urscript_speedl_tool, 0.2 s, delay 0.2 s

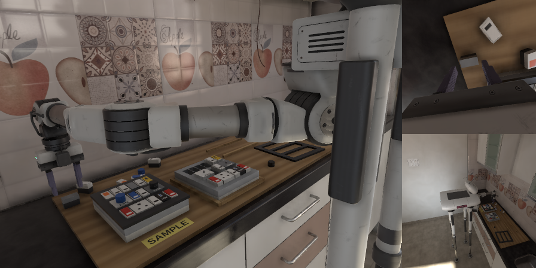R -412 325 687, 1 100 -1, 76 0 65, 57. Base. Camera 1219, -2 27 96, 100 7 0

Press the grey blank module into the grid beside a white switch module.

speedl(in_tool([0.002, 0.000, 0.037, 0.00, 0.00, 0.04]), a=5)
rq_move(186)
set_base([0.000, 0.000, 0.00])
